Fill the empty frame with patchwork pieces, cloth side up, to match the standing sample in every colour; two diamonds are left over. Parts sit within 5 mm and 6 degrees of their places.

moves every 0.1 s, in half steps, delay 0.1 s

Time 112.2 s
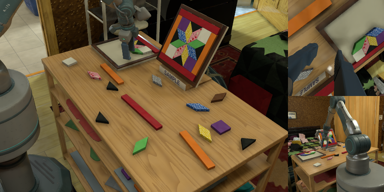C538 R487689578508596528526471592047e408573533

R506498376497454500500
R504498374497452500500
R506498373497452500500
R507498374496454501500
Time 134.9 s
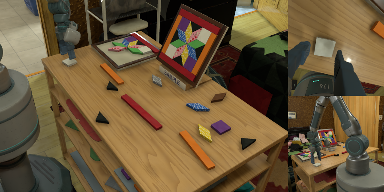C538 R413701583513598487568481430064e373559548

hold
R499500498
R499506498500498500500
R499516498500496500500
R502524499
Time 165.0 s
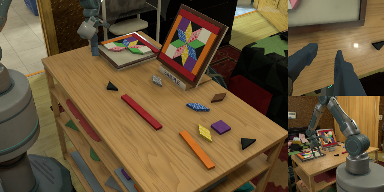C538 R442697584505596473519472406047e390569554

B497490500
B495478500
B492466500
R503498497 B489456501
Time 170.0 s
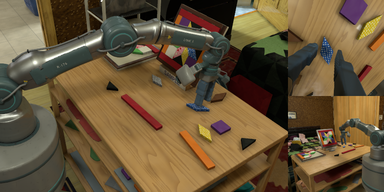C538 R558701496484597483434477428047e479617478

R497522497
R497526497500502500500
R496522498
R496516498
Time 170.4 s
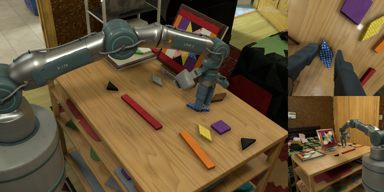C538 R558707495484597484433477429047e480619478

R497510500
R497504500
R496500501
R496498501499500498487
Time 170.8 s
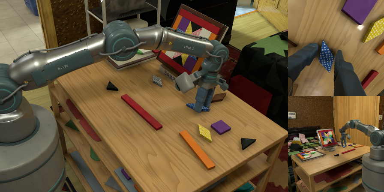C538 R558709495484597484433477429047e481620478

hold
R497496500500500500500
hold
hold
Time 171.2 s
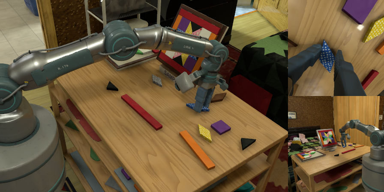C538 R558709496484597483433477429037e481620479

R497496500500500500496
hold
hold
hold
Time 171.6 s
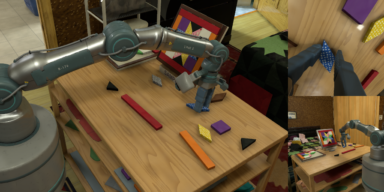C538 R558709496484597483433477429037e481621479

hold
R496496498
hold
hold
R496496498
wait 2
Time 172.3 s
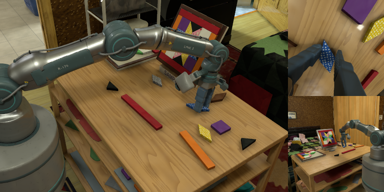C538 R558709495484597483433477429037e481620479

R497490500
R496482501
R490460501
R478440506502504499500
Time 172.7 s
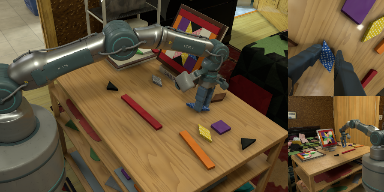C538 R558707495484597483433477429037e480619478

R452426521502512499500
R424428540500518500500
R409446566498522501500
R408468586500526503500
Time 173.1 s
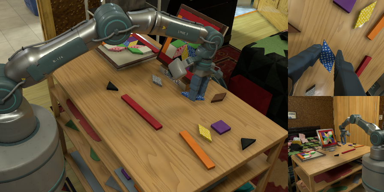C538 R549694500484598485428478434037e473603479

R411486599500528503500
R416494605501528502500
R420498609501528502500
R424498611501528502500
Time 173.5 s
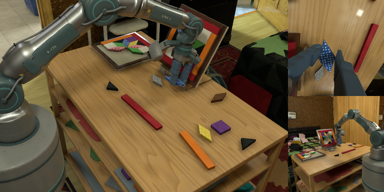C538 R531690519481597488416477450037e463593487

R427498611501528502500
R427498611503528500500
R427498611503528500500
R427496611503528500500
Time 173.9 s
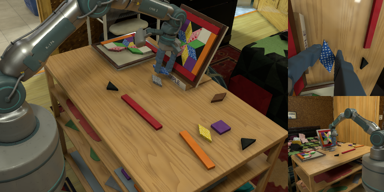C538 R514691545479597493407478471037e455592500

R428498613501526502500
R428500613501526502500
R427506611503528500500
R429512610503528500500
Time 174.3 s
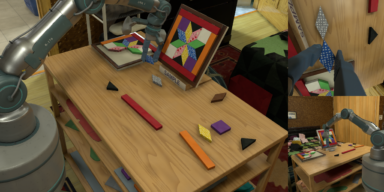C538 R501691566478597496403477487037e450594508

R429522610503528500500
R430528609503528500500
R433530603503526500500
R443526590503522500500
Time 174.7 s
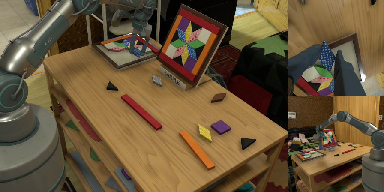C538 R486695590478597501403478508037e444600519

R460518561503514500500
R478506533503508500500
R492500509
hold
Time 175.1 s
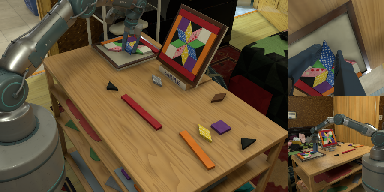C538 R477699604478597505404477519037e440607526

R500498497
hold
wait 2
R502498496
hold
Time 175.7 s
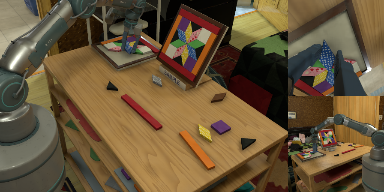C538 R477700604478597505404477519037e440607526

R502498496
hold
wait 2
R497498497
R497500497
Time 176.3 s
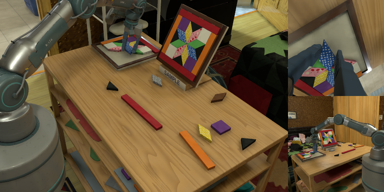C538 R477700604478597505404477519037e440607526

R497506497
R497512497
R497518497
R497518497
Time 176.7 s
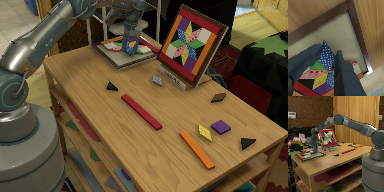C538 R477703604478597505404477519037e440607526

R499514498
R500510500
hold
R500500503
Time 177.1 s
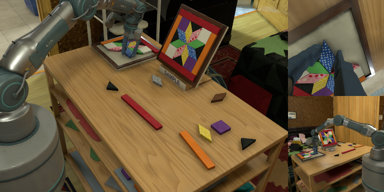C538 R477706604478597505404477519037e441609527

R500498503500500500500
hold
hold
R500498497500500500510
R500498497500500500505
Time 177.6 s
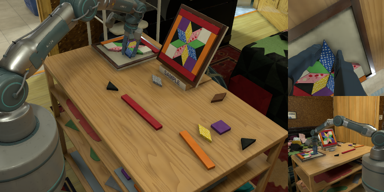C538 R477706605478597505404477519037e441610527

hold
hold
R499498498
hold
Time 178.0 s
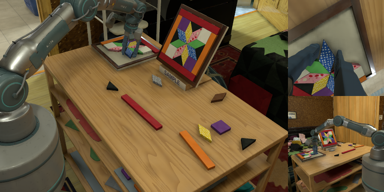C538 R477706605478597505405477519042e441610527

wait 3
R500490497
R500480497
R503460492
R507442481500500500504
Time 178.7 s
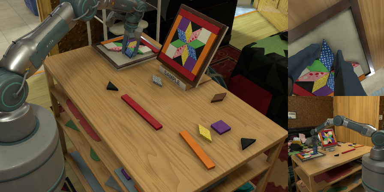C538 R477704604478597505405477519042e441609527

R523432453500498500500
R539438423500496500500
R554456400
R559474388498496501500
